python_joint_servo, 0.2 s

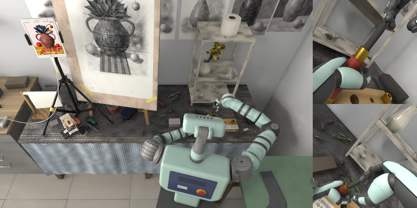R joints 92 56 -68 100 95 -82 74, 568 -100 217, -6 2 -100, 95 31 -5, 25, tips 13 20 104, 20 57 104, 5 59 105. L joints 48 11 -48 80 -9 -29 147, 583 -136 97, 25 -96 -15, -96 -26 6, 0, tips 29 -55 86, 17 -33 55, 5 -33 55. Torso joints 219. Base. Camera -495 66 1382, 64 16 -75, 25 -97 0
right.servo_j([1.610, 0.977, -1.182, 1.746, 1.661, -1.429, 1.296])
right.gripper.move(0.025)
right.move_thumb(0.013, 0.020, 0.104)
right.move_index(0.020, 0.057, 0.104)
right.move_middle(0.005, 0.059, 0.105)
left.servo_j([0.838, 0.192, -0.832, 1.398, -0.155, -0.500, 2.572])
left.gripper.move(0.000)
left.move_thumb(0.029, -0.055, 0.086)
left.move_index(0.017, -0.033, 0.055)
left.move_middle(0.005, -0.033, 0.055)
torso.move(0.219)
base.move(0.000, 0.000, 0.000)

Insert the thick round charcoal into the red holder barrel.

right.servo_j([1.592, 0.967, -1.189, 1.744, 1.638, -1.417, 1.295])
right.gripper.move(0.026)
right.move_index(0.020, 0.059, 0.105)
right.move_middle(0.005, 0.058, 0.105)
left.servo_j([0.839, 0.189, -0.829, 1.390, -0.161, -0.490, 2.573])
left.move_index(0.018, -0.041, 0.047)
left.move_middle(0.005, -0.040, 0.050)
